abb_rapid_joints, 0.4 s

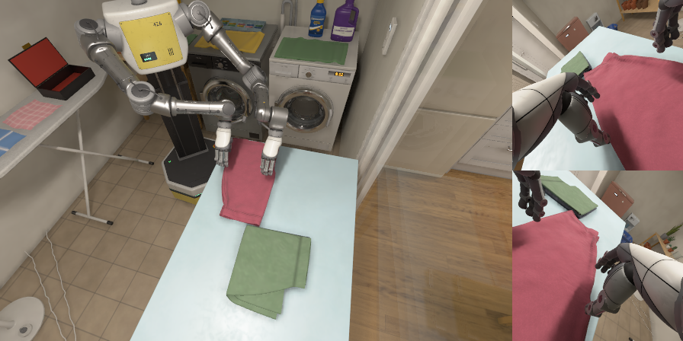R joints 75 -1 -80 59 -141 93 -67, 601 139 84, 1 -2 -100, 81 -59 2, 77, tips 11 4 134, 25 98 136, 6 97 135, -12 98 131. L joints 33 33 -20 80 55 -66 -23, 728 291 84, 1 -1 -100, -74 67 -2, 77, tips 11 -4 134, 24 -98 136, 6 -98 135, -12 -98 131. Torso joints 804. Base. Camera 1377 -20 986, -57 22 -80, 41 91 -4
T_ROB_R: MoveAbsJ [75.0,-0.9,-79.9,58.7,-140.6,93.0,-66.9], vmax, fine, tool0;
T_ROB_R: g_MoveTo 77.1;
T_ROB_R: Set_thumb [11.0,4.3,134.2];
T_ROB_R: Set_index [24.5,97.7,135.7];
T_ROB_R: Set_middle [6.2,97.4,135.5];
T_ROB_R: Set_ring [-11.7,98.5,131.4];
T_ROB_L: MoveAbsJ [33.5,32.9,-19.8,79.9,55.3,-65.9,-22.9], vmax, fine, tool0;
T_ROB_L: g_MoveTo 77.4;
T_ROB_L: Set_thumb [11.0,-4.2,134.1];
T_ROB_L: Set_index [24.4,-97.7,135.6];
T_ROB_L: Set_middle [6.4,-98.0,135.1];
T_ROB_L: Set_ring [-11.6,-98.0,131.5];
Set_torso [803.9];
Set_base [0.0,0.0,0.0];

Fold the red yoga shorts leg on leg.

T_ROB_R: MoveAbsJ [74.5,-1.4,-80.2,57.5,-141.0,92.2,-67.0], vmax, fine, tool0;
T_ROB_R: g_MoveTo 77.5;
T_ROB_R: Set_thumb [11.1,3.8,134.1];
T_ROB_R: Set_index [24.9,98.1,135.7];
T_ROB_R: Set_middle [6.3,97.4,135.5];
T_ROB_R: Set_ring [-11.7,98.3,131.4];
T_ROB_L: MoveAbsJ [33.5,32.5,-20.1,78.8,55.2,-65.2,-23.4], vmax, fine, tool0;
T_ROB_L: g_MoveTo 77.5;
T_ROB_L: Set_thumb [11.1,-3.6,134.0];
T_ROB_L: Set_middle [6.4,-97.8,135.1];
T_ROB_L: Set_ring [-11.6,-97.8,131.5];
Set_base [0.1,-0.1,0.0];
